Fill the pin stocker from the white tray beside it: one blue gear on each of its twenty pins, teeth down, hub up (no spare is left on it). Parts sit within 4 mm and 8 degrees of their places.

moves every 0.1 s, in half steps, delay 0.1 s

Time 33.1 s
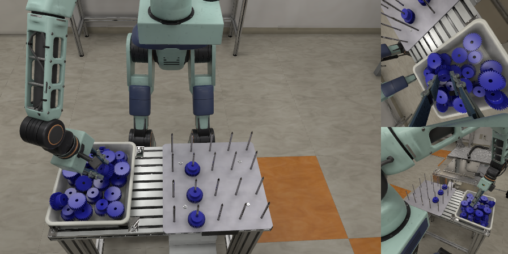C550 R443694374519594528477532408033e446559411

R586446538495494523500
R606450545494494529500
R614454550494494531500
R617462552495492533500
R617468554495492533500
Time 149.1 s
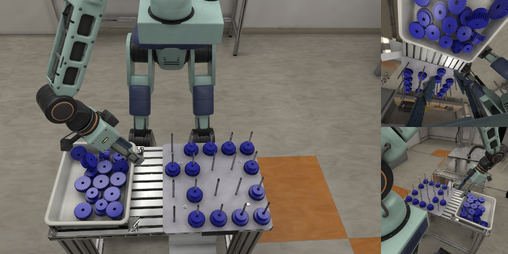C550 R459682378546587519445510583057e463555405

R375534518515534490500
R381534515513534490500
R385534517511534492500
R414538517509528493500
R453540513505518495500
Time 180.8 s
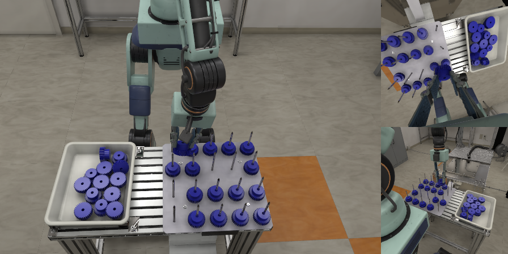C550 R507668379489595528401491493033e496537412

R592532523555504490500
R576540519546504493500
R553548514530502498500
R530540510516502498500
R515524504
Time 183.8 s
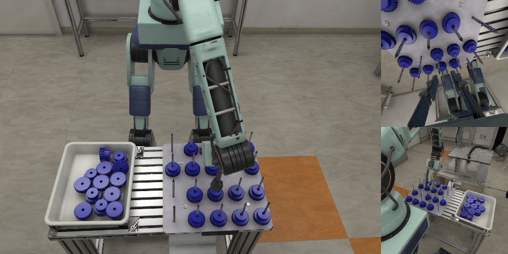C550 R520681385492579560401501485039e500558399

R382452505483462492500e444412543
R378472506481462493500
R374484506480460491500
R374498508480460491500
R374512508481460493500
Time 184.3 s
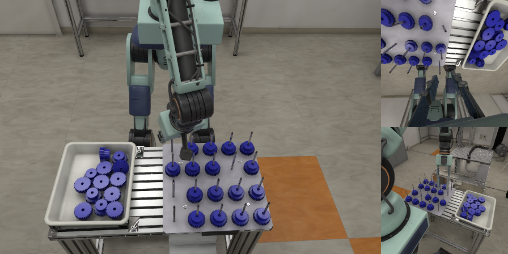C550 R487671386482590539413504450039e484537412

R380532510481462493500
R391552512483468492500
R409576515487476496500
R430596518490484497500
R456598517494492499500
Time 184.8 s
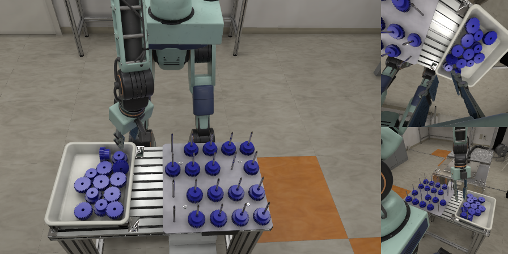C550 R458686390480596519432501427039e471540412

R476582514
R489552508
R495524505
hold
hold
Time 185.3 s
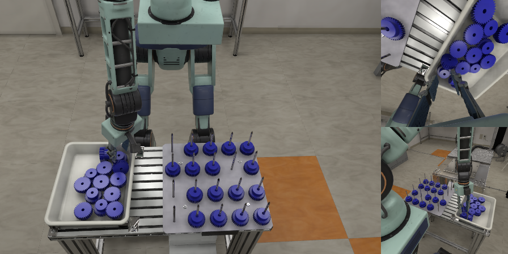C550 R453701393480596517433500425039e471549406

R502500498
hold
R500502500
R496518503
R495532505
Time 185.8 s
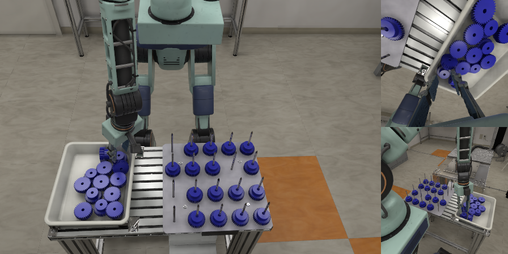C550 R453702393480596517433499426039e471550405

R493534507
R495526505
R498514502
hold
hold
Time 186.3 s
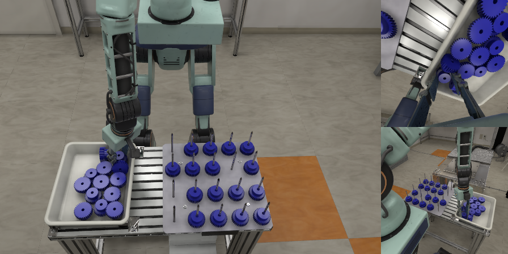C550 R452708394480596517433500426039e471555402

R500500500500498500484
hold
hold
hold
hold
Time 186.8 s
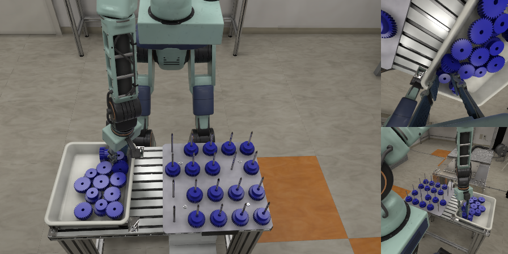C550 R452708394480596517434499425034e471555402

hold
hold
hold
R497498507
R496494511
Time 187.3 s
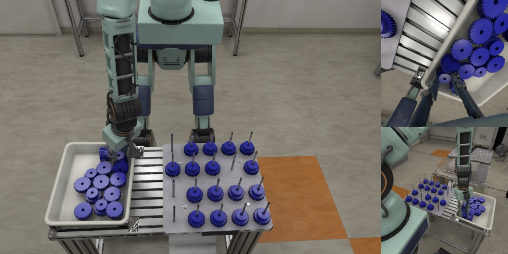C550 R451708394480597517434499425033e472555402

R496472511
R499444504
R506412499
R516396498
R544396496e507422562
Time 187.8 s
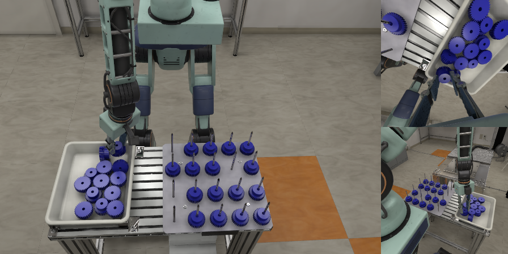C550 R452690395480597516434499425033e471539412

R572412493
R596436492
R610460490
R618474489
R622480488
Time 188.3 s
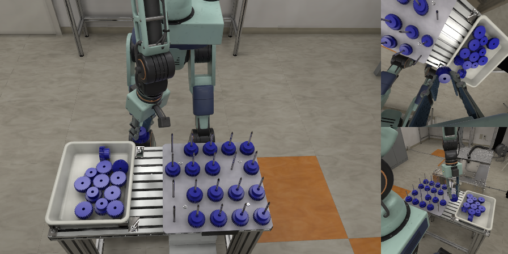C550 R478674393479596517434499425033e483528420

R620486490
R618490491
R620496488502500498500
R622500488
R620504490
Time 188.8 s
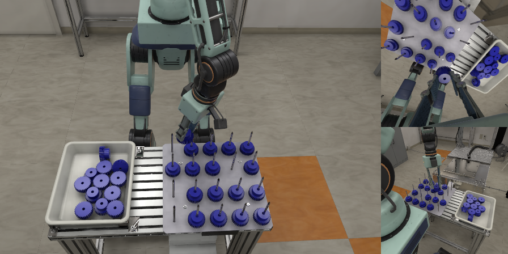C550 R511672390479596518434500425033e498531418

R620508490
R616512489
R610516490
R584526494e540538480
R554534496
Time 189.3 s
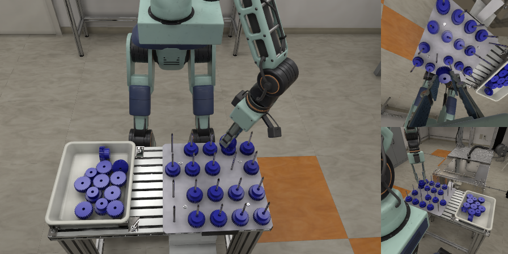C550 R539675388479596518434500425033e512538414

R524528497
R506516499
hold
R498500498500500498500
hold
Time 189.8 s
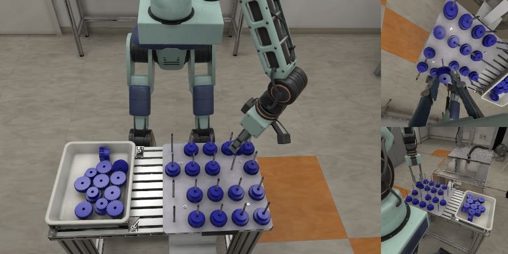C550 R544680387480596518434500425033e516544411

hold
R502512500496500501500
R504524499494500503500
R502534500
R500544500
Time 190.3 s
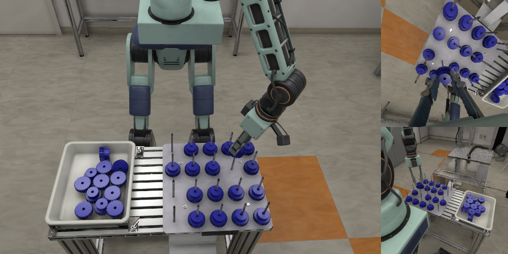C550 R544685387479597515434498425033e518546410

R500560500
R500574500
R500580500
R500572500
R498552500
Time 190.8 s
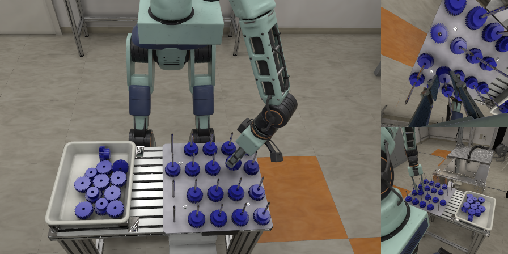C550 R544704387479596516434498425033e524561404

R500530500498498498510
R500514500
R500504500500500500500
hold
hold
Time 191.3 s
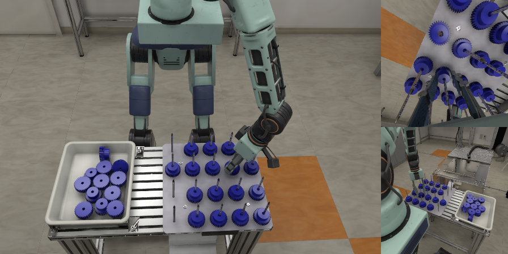C550 R544708387479597515434498425043e525563404

hold
R500470502490510499500
R501438504480522499511
R499406504471530498500
R492390503467538497500
R482390501463542495500
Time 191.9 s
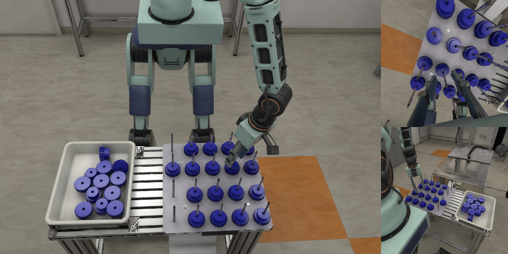C550 R544693388482598502422487439054e527542418

R463404497463542493500
R438430491465540493500
R417454486464540491500
R400476482466538491500
R388492480467536493500
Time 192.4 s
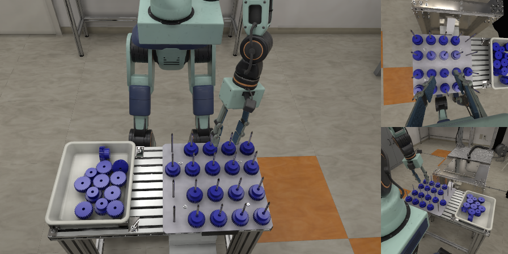C550 R528672385486595473404481480055e533525442

R384506479467536495500
R381510475465536497500
R381514471464536499500
R381520471462536504500e595634474
R381528471462538506500e579652462
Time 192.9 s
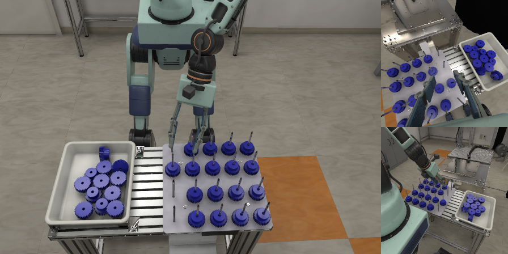C550 R499674380480586453402486515055e552540444

R385536472467540507500e554654456
R385544472469540507500e531652451
R386550470471538506500e513648450
R392556465475536506500
R399560458481532507500
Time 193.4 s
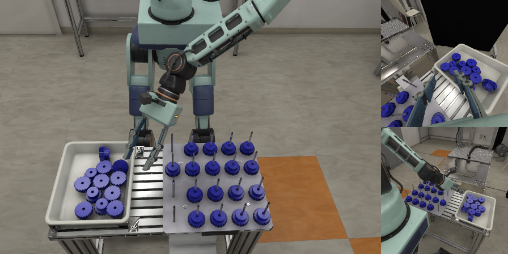C550 R468683372457567439415494553055e564579431

R402568452487526506500
R407572447490518503500
R424566451494510501500e444580452
R441558456e450564463
R466538473502502502500e464538477
